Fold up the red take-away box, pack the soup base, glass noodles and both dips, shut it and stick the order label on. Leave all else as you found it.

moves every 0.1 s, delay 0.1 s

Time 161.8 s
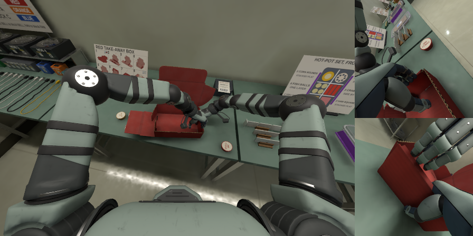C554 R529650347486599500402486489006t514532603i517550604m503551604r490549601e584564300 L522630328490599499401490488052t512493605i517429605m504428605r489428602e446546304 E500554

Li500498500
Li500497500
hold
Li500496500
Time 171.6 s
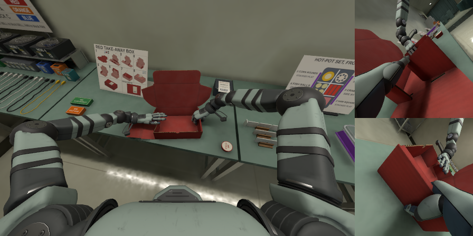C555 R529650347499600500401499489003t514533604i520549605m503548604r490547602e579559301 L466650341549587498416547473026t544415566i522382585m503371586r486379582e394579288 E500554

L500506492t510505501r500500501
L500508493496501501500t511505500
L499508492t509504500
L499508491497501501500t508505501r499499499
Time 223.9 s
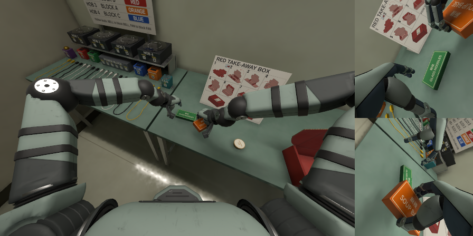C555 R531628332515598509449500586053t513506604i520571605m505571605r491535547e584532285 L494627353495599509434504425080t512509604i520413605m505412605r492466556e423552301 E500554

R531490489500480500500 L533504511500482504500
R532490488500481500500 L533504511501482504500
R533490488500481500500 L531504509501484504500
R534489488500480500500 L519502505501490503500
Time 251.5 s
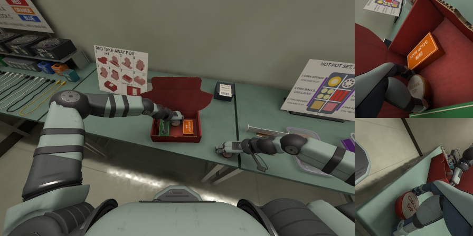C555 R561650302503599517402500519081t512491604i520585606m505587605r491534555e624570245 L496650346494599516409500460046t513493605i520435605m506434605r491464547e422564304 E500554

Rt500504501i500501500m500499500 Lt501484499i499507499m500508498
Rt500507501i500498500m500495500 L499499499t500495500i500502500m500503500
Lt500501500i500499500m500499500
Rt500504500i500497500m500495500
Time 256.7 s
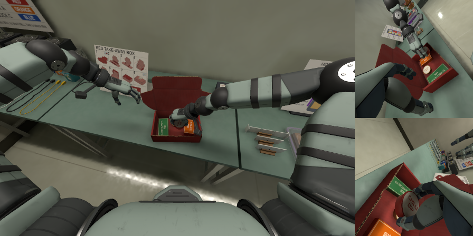C555 R498623329505599517404500527046t513507605i521565606m505564605r491536546e575536293 L446594335501600501401501484065t513500604i520422605m506421605r492466555e392540272 E500554

R501499499500500500500
hold
R501499499
hold
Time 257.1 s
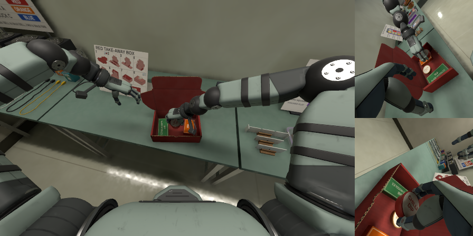C555 R495624330505599516404500527046t513507605i521565606m505564605r491536546e572536294 L446594335500600500401500484065t513500604i520422605m506421605r492466555e392540272 E500554

hold
R502500500
R503500500 L502500499
hold
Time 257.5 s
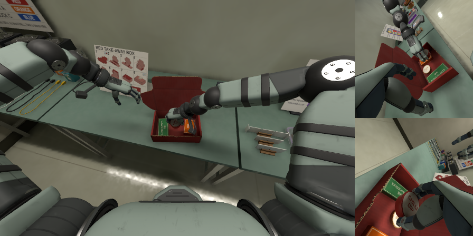C555 R495624330505598517404500527046t513507605i521565606m505564605r491536546e572537294 L446594335500600500401500484065t513500604i520422605m506421605r492466555e392540272 E500554

hold
hold
R501516498
R502532498
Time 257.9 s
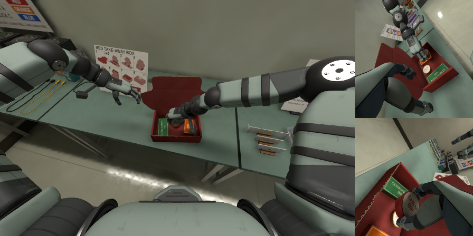C555 R496624330505598517404500527046t513507605i521565606m505564605r491536546e572537294 L446594335500600500401500484065t513500604i520422605m506421605r492466555e392540272 E500554

R502539499
R501536500e497526513
R501530499e497525511
R501525498
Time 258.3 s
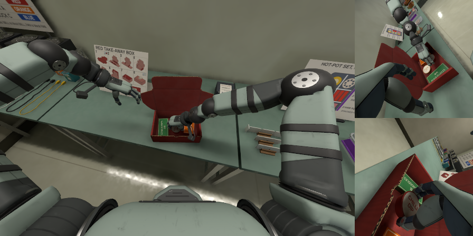C555 R496640330505599516404500527046t513507605i521565606m505564605r491536546e570546299 L446594335500600500401500484065t513500604i520422605m506421605r492466555e392540272 E500554

R501521498
R501517499
R501509499
R501503499
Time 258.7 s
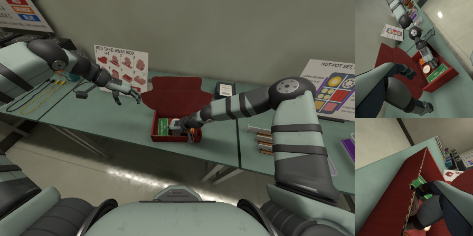C555 R496648330505599516404500527046t513507605i521565606m505564605r491536546e569553302 L446594335500600500401500484065t513500604i520422605m506421605r492466555e392540272 E500554

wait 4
R500499499
hold
hold
hold
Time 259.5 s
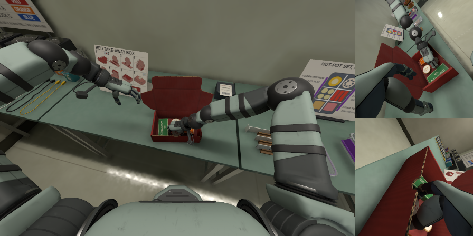C555 R496649330505599516404500527046t513507605i521565606m505564605r491536546e569553303 L446594335500600500401500484065t513500604i520422605m506421605r492466555e392540272 E500554

Rt501510499i499494499m500495498
Rt499500500i500499500m500499500
Rt500499500i500501500m500501500
Ri500501500
Ri500501500m500501500
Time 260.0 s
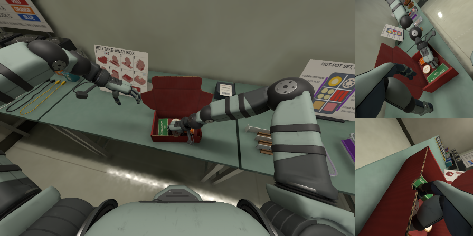C555 R496649330505599517404500527050t513504604i521567606m505566605r491536546e569553303 L446594335500600500401500484065t513500604i520422605m506421605r492466555e392540272 E500554

Rt500500501i500501500m500501500
Rt500496500i500505500m500506500
Rt500492500i500512500m500513500r500499504
Rt500491499i499510500m500511500
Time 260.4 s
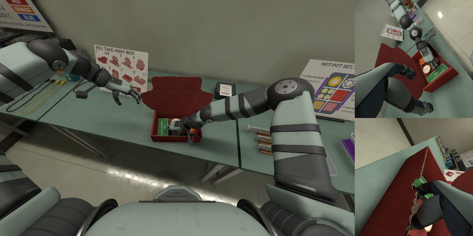C555 R496649330505599517404500527055t513502605i521570606m505570605r491536547e569553303 L446594335500600500401500484065t513500604i520422605m506421605r492466555e392540272 E500554

Rt500492499r500499504
R501499499r500499505
Rm500502500
Rr500499504
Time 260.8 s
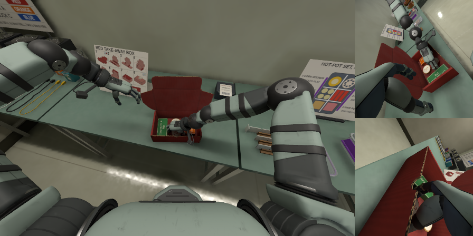C555 R496649330505599517404500527072t513494604i520578606m505578605r492534553e569553303 L446594335500600500401500484065t513500604i520422605m506421605r492466555e392540272 E500554

Rt499499500r500500502
Rt499500500
Rt499501500
Rt499502500
Rt500503500m501500499
Rt500503500
Rt500503500m500499500
R501492498t500503500 L505495501500501500500t500497500i500505501m500502500
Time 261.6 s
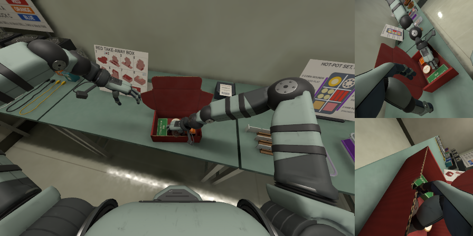C555 R496649330505599517404500527069t512497604i520579606m506578605r492534555e569553303 L446594335500600500401500484065t513500604i520422605m506421605r492466555e392540272 E500554

R501471498t500503500 L518481508500503501500t500494500i500508501m500506500
R501451499 L532468514500504503500t500491500i500511500m500509500
R502443499e509465482 L540464516500504504500t500489500i500511500m500511500
R509447499499501500500 L542466517500504504500t500494500i500504500m500507500
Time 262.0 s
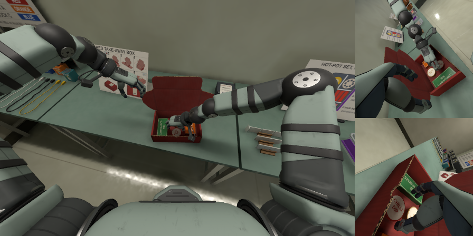C555 R496635330505598517404500527065t512501604i520579606m505578605r492534555e571545299 L455585340498600500401498488050t513493604i520432605m506429605r492466555e399535276 E500554

R526461498498503501500 L543471519500504504500t500496500i500503500m500505500
R543475497497505502500 L544475520500505504500t500497500m500504500
R554487496496506502500 L547481521500505504500t500499500m500501500
R557492496495506502500 L549486522500505504500t500491499i500506499m499505499r500500499
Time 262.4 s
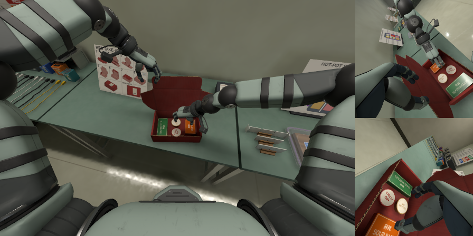C555 R508620329504599514405499532065t512501604i520579606m505578605r492534555e582535289 L472573349492600500400492494038t513487604i520436605m506436605r492466555e421526285 E500554

R557494496495506502500 L548493523500505504500t500499500i500501500m500501500r500500501
R556494496495506501500e541511469 L542497520500505503500i500499500r500500501
R556494497495506501500 L524499510500503502500t500502500
R555494497495506501500
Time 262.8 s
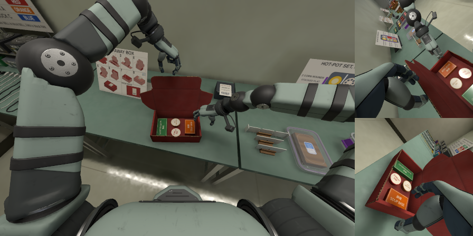C555 R532618327502600506409499541065t512501604i520579606m505578605r492534555e600538276 L490571358486599500401486502035t513484604i520437605m506437605r492466556e448529293 E500554

R554493496496506501500
R547493495496505501500 Lr500500499
R527496497497503501500
R509499499 L500500499
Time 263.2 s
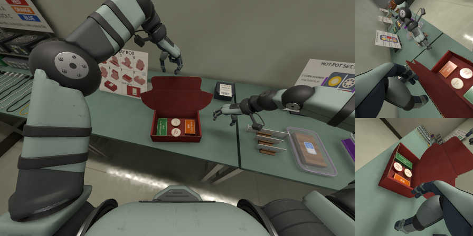C555 R553615327499600500412499548065t512501604i520579606m505578605r492534555e612543262 L491570358486599500401486502035t513484604i520436605m506437605r492466556e451530294 E500554

hold
hold
hold
hold
